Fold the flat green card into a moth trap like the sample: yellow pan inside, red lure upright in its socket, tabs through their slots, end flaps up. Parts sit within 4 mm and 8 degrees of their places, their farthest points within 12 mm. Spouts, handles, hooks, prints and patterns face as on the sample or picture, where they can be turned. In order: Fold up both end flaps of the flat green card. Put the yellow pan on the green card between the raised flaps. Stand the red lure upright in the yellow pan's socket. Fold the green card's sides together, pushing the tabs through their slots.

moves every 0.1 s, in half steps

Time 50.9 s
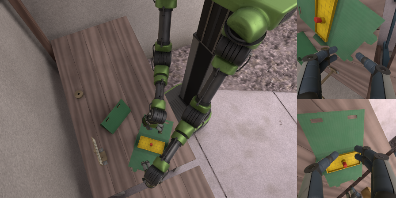C566 R499815340524596489591473468040t500471646i512528647m488528647e510755427 L485821281474584548514552416045t500532645i512470647m488470646e547751339

R529526583495578481500t500498500i500503500m500503500 L483508513483508482500
R530530584495578481500t500498500 L483514513483508482500
R530536582494576482500m500502500 L483520513484506483500
R528542576493572484500 L484526511486506484500
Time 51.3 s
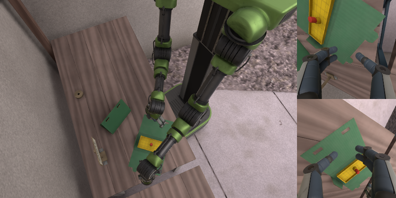C566 R504819351527593477570464438044t500469646i512530647m488530647e511761441 L482823282483590541515544411045t500532645i512470647m488470646e544750341

R523544561494562487500 L488526509487506487500
R516542543495546490500 L493524507492504490500
R509536524497530493500 L496520507494502494500
R504528512 L500516504
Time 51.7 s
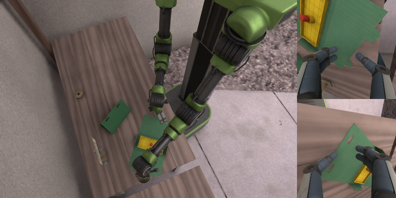C566 R507826360523591465542458420044t500469646i512530647m488530647e512764451 L480828284491593536515537408045t500532645i512470647m488470646e541749341

R503520507498506499500 L501514503
R501512503 L499510502
R501508503 L501506503
hold
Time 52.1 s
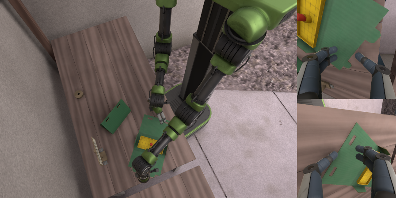C566 R507829360523590463540457419044t500469646i512530647m488530647e512764452 L480829283492593535515536408044t500530645i512470647m488470646e540748341

Rt500499500 Lt500502501
hold
Rt500498500
Rt500497500 Lt500503501
R500502500
R500502496t500497501 L503502511t500504501
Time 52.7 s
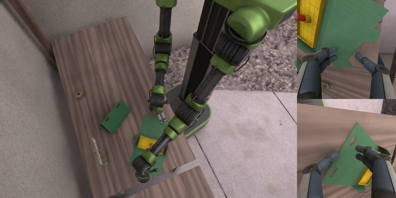C566 R507829360523590463540457419044t500470645i512530647m488530647e512764452 L480829283492594535515535408043t500530645i512470647m488470646e540748341

R501500491t500497501 L503500518
R503498488t500497501 L503500523t500504501
R504496486t500497501 L504498524t500503501
R503496488t500497501 L504498521
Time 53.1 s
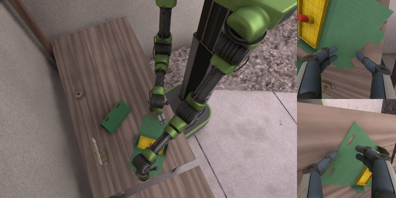C566 R508828359523590464539457419046t500467646i512530647m488530647e512764450 L480829286492594534515535408047t500533646i512470647m488470646e541750343

R502496492 L504498517
R498496496 L505498510t500500501
R491498499 L507500507503498499500t500498500
R478500501499496502500t500501500 L515500502503494499500t500497499
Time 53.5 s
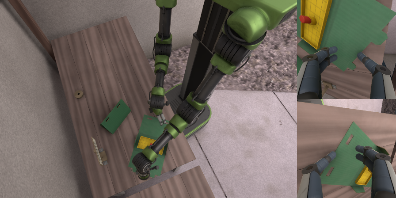C566 R507828358523590464539457419048t500465646i512530647m488530647e512764449 L481828286492593535515535408050t500536647i512470647m488470646e542751344

R467500503499494502500t500502500 L520502498503490499500t500495499
R453502504499492502500t500503500 L530504493503484499500
R443502505497490501500t500504500 L534504490503482499500t500493499
R435502502496488502500t500504499 L540504492503478499500t500493499
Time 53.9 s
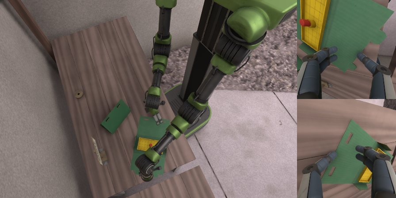C566 R500828359524591465543458420047t500467646i512530647m488530647e511764449 L485829284489593534523536409048t500535646i512470647m488470646e544752344

R432502500496488502500 L542504493504478498500t500493499
R430502495496488502500t500503499 L542502497506478499500t500493499
R433500491498488503500 L542502500506478499500t500493499
R434500490498488503500t500503500 L542502505504478500500t500493499
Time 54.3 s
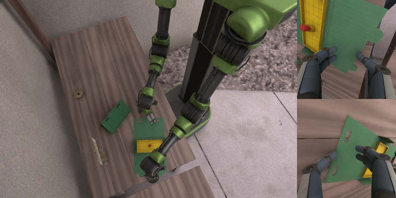C566 R490829358525591466548458423046t500468645i512530647m488530647e508763447 L491829283485593534533537413046t500533646i512470647m488470646e547753345

R433500487498488503500t500503500 L540502508504478500500
R435500484496488502500 L539502510504478500500t500493499
R434500481496488502500t500504500 L539500512506478499500
R435500476496488502500 L536500515506478499500
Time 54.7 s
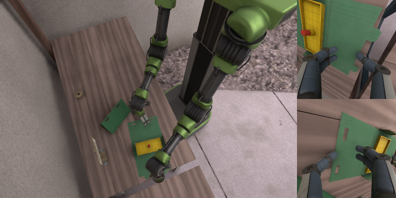C566 R479829356526591467553458426046t500468645i512530647m488530647e504761443 L497829283481592533543538418046t500532645i512470647m488470646e551756347

R439500474496488502500 L536500518506480499500
R446500474496490502500 L530500516504482500500t500493499
R455502477496492502500 L525500517504484500500
R468502483t500504500 L518502516
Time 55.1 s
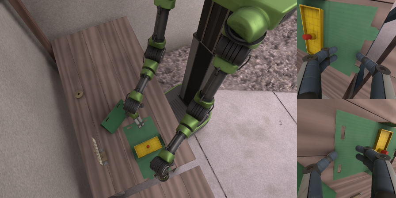C566 R471829353527591468557458429045t500468645i512530647m488530647e500759438 L502829284478592532551539423046t500532645i512470647m488470646e555758349

R480502487497496501500 L512502515502492501500
hold
hold
R498500496 Lt500493499
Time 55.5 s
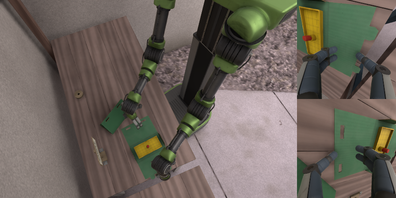C566 R469829352527591468558459430045t500468646i512530647m488530647e499758436 L503829285477592532553539424045t500532645i512470647m488470646e556759351

hold
hold
Lt500493499
R502496497 L499496506
R505486496 L498490508
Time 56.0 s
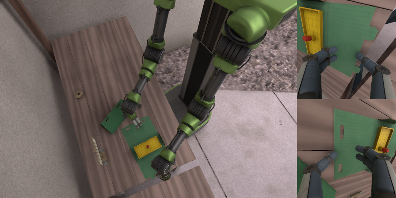C566 R469829352527591468558459430046t500468646i512530647m488530647e499758435 L503829285478592532553539425045t500532645i512470647m488470646e556759351

R505472496 L496480507503502499500
R503458495t500505499 L498466508
R505440491t500507499 L495452511
R509424485497500501500 L493438519502500501500
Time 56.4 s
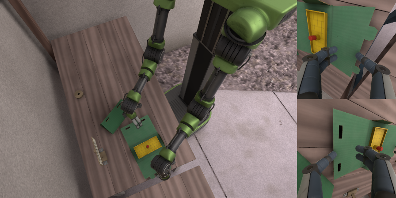C566 R469822351527591468558458430047t500466646i512530647m488530647e499758436 L502824285478592532553539424045t500531645i512470647m488470646e556759351

R516412474t500508498 L488428528
R522406460 L483424539
R527414453t500508498 L480430544
R528430451 L479444546
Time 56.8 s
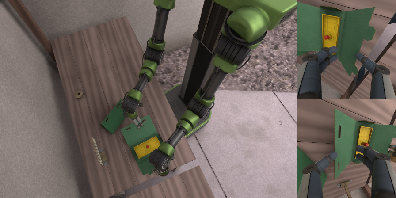C566 R472808345526591468558459430045t500469645i512530647m488530647e499756432 L500812290478592532553539424044t500531645i512470647m488470646e556760353

R522452460 L483464539
R516474474
R505498496t500504500 L498500511
R493524519 L507520493t500497500
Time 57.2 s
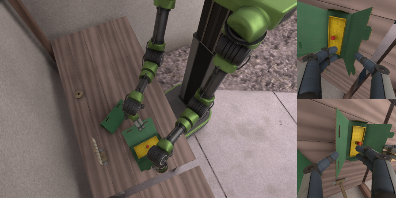C566 R474804342526591467558459430042t500472644i512530647m488530647e499754428 L498809293478592532553539424042t500528645i512470647m488470646e556760355

R484546537t500502501 L514538478t500498500
R479566546t500501501 L518554471t500499500
R477564545t500498501 L520552468t500504501
R481556538t500496501 L517544475
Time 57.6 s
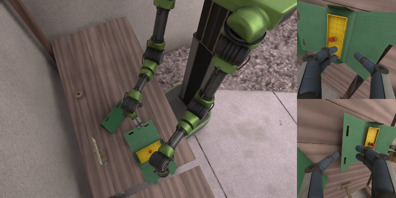C566 R471814348527591467558458430041t500472645i512530647m488530647e499757433 L501817288478592533552540425042t500529645i512470647m488470646e556759353

R488536528t500496500 L515528483t500504501
R492518521t500497500 L509512489t500502500
R497504517494506499500 L505500489507498504500
R498496518485518493500 L498492485523498509500
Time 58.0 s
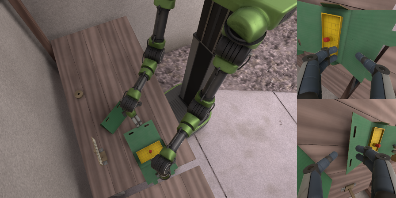C566 R469817351526590465557457430044t500469646i512530647m488530647e499758436 L502819286477591535552542426045t500531646i512470647m488470646e556759351

R499498521476530490500 L496488479536496515500
R494506522471536487500 L500490477543494517500
R492516521468538487500 L504492479545494518500t500508500i500492500m500492500
R490526517470536488500 L504492486547494519500t500509500i500491500m500491500
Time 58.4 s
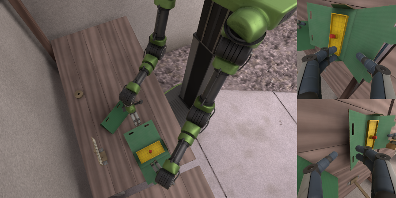C566 R468818353524582447540442429045t500469646i512530647m488530647e501762446 L502818282468578554549562439051t500535646i512467647m488467647e554753340

R493532515476530490500 L501490491547494519500t500507500i500493500m500493500
R498534511 L496488495543494517500t500512500i500488500m500488500
R502528508 L497490498534494514500t500510500i500489500m500489500
L498492499521496508500
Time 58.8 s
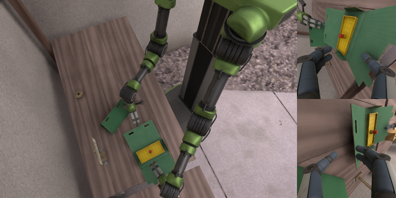C566 R468823354521576439531435430045t500469646i512530647m488530647e503764452 L501817281460562568545578456073t500545646i512456647m488456647e552745327

Lt500504500
Li500499500
hold
hold
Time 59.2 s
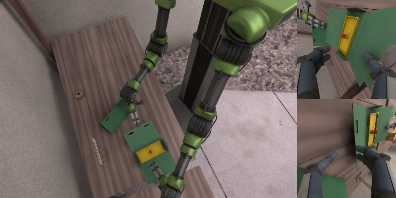C566 R468824354521576438531435430045t500469646i512530647m488530647e504764452 L501816281459558570544580460080t500549646i512452647m488452647e551742324

hold
hold
R509500494498502499500 L501492503
R518502485 L500484504
R527502472 L500474504
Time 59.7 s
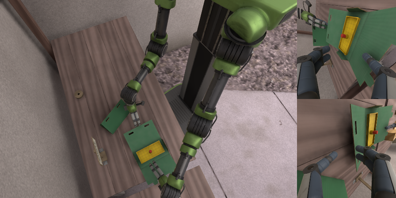C566 R469824353520576438530435430045t500469646i512530647m488530647e504764452 L501815281459558570544580459080t500549646i512452647m488452647e552743325

R527502463t500504500i500496500m500496500 L500468504
R525500464t500505500i500495500m500495500 L498470508497502498500
R519500469t500509500i500491500m500491500 L496478514494504494500t500496500i500504500m500504500
R513498480t500512500i500488500m500488500 L490484527486510489500m500505500
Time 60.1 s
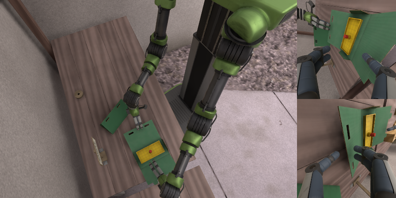C566 R473824347520576438530435430032t500475646i512524647m488524647e503763448 L501811282460560569545578457077t500548646i512454647m488453647e552745327

R506498490t500505500i500495500m500495500 L483488539479514485500t500492500i500508500m500505500
Rt500505500i500494500m500495500 L479490550471518482500t500496500i500505500m500505500
Rt500505500i500494500m500495500 L477492556467518482500t500495500i500505500m500505500
L476496558464520482500t500495500i500505500m500505500
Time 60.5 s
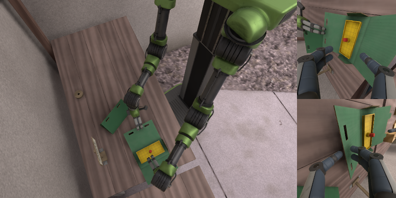C566 R473824346520576438530435430017t500483646i512516647m488517647e503762447 L498810289473574562547566442065t500542646i512460647m488459647e551751337

Rt500505500i500494500m500495500 L476498558462520481500t500491500i500505500m500508500
R500498504t500505500i500494500m500494500 L477502556461522483500t500495500i500505500m500505500
R495498509t500505500i500494500m500495500 L477504556462522486500t500495500i500508500m500508500
R490498517t500505500i500494500m500494500 L479506557461522488500t500495500i500505500m500505500
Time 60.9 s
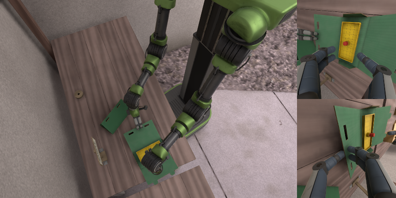C566 R473824346520576438530435430005t500489646i512510647m488511647e503762447 L494811297487587547545547424051t500535646i512467647m488466647e551756349

R485498524t500505500i500494500m500494500 L479506557461522490500t500495500i500505500m500505500
R483500532t500501500i500499500m500494500 L479510557460524492500t500494500i500506500m500505500
R479498534t500503498i500496498m500498498 L479512557460524492500t500494500i500509500m500509500
R479498534500498500500t500509496i500493496m500495497 L478516559459524494500t500494500i500506500m500505500
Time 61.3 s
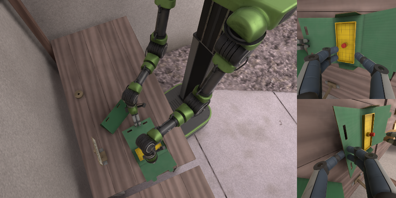C566 R470824351521575438530435430002t500489646i512508647m488508647e503763450 L491813306496596527536527410037t500528646i512474647m488474647e553761360

R481498531t500514493i500490495m500492495 L478520559461524495500t500494500i500506500m500505500
R484500526t500514493i500489495m500491496 L477522556462522498500t500498500i500501500m500501500
R491500518t500513494m500491496 L479524553465522500500t500495498i500505499m500504499
R495500511 L483522543472516499500t500498500i500502500m500503500
